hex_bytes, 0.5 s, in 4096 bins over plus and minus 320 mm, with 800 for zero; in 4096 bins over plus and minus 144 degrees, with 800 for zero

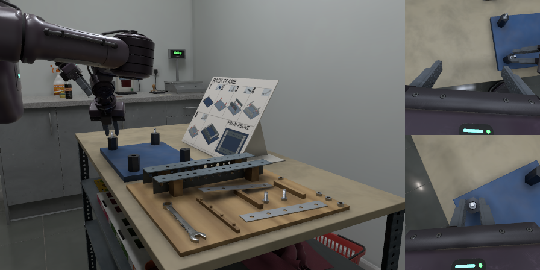R -323 225 1153, -5 82 57, 100 0 10, 22. L -435 92 1278, 55 82 16, 27 0 -96, 110. Base. Camera 309, 0 20 98, 100 1 0

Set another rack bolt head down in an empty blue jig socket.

8128077D67FF800803CC9800800800800800800000800800800
